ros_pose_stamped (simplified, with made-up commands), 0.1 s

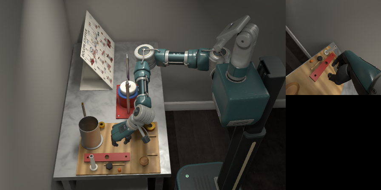R 528 39 151, 2 -16 -99, 98 18 -1, 14, tips 15 27 124, 15 67 126, 6 44 75, -10 40 66, -21 39 60. Base. Camera 518 886 1428, -7 -66 -75, -99 11 0
pose: {position: {x: 0.5280, y: 0.0388, z: 0.1514}, orientation: {x: 0.639, y: 0.765, z: -0.054, w: 0.058}}
gripper: {position: 0.0138}
thumb: {thumb_x: 0.0146, thumb_y: 0.0265, thumb_z: 0.1241}
index: {index_x: 0.0152, index_y: 0.0669, index_z: 0.1256}
middle: {middle_x: 0.0061, middle_y: 0.0438, middle_z: 0.0746}
ring: {ring_x: -0.0100, ring_y: 0.0396, ring_z: 0.0658}
little: {little_x: -0.0214, little_y: 0.0391, little_z: 0.0599}
base: {forward: 0.0000, left: 0.0000, turn_left: 0.000}

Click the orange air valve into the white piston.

pose: {position: {x: 0.5396, y: 0.0793, z: 0.1229}, orientation: {x: 0.640, y: 0.765, z: -0.051, w: 0.059}}
gripper: {position: 0.0137}
thumb: {thumb_x: 0.0154, thumb_y: 0.0263, thumb_z: 0.1250}
index: {index_x: 0.0149, index_y: 0.0676, index_z: 0.1258}
middle: {middle_x: 0.0061, middle_y: 0.0437, middle_z: 0.0748}
ring: {ring_x: -0.0101, ring_y: 0.0397, ring_z: 0.0658}
little: {little_x: -0.0210, little_y: 0.0398, little_z: 0.0596}
